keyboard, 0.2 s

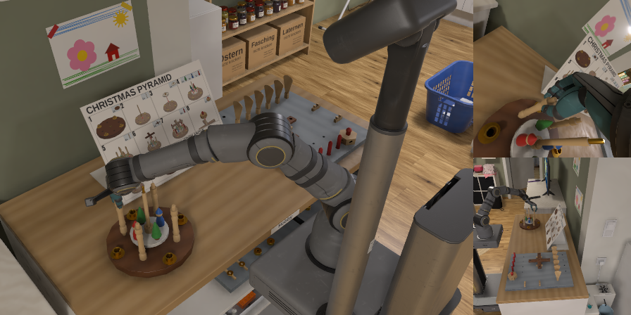R -284 825 841, -3 100 7, -39 -7 92, 11, tips 12 27 104, 20 50 105, 5 50 105. Base. Camera 971, 1 63 78, 100 -1 0

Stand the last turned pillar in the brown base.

> f5 x11 thumb 1 0 0
